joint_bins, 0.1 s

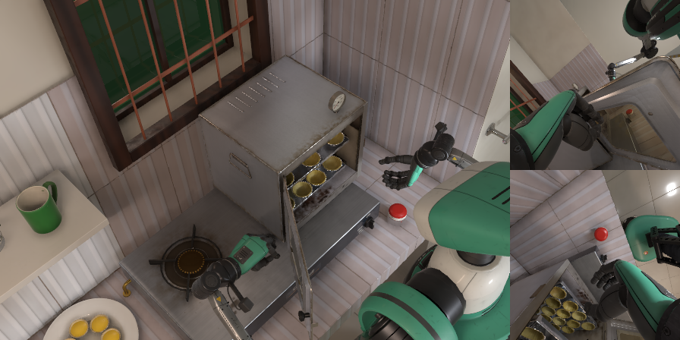R joints -17 42 15 127 -128 76 -9, 427 -314 1083, 86 38 -34, -31 -14 -94, 37, tips 15 21 125, 22 73 125, 4 73 125, -13 74 121, -28 75 109. L joints 19 40 0 99 -65 90 117, 404 192 1198, 0 -60 -80, -2 80 -60, 0, tips 13 -36 120, 23 -49 125, 4 -50 126, -13 -51 121, -27 -53 110. Torso joints 445. Camera -191 694 2464, 50 -40 -76, -69 -72 -8

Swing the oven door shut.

112 121 142 129 131 122 116 98 128 128 128 128 128 128 128 128 128 128 128 128 128 128 128 128 128 128 128 128 128 128 0 130 118 124 127 134 126 128 131 126 128 128 128 128 128 128 129
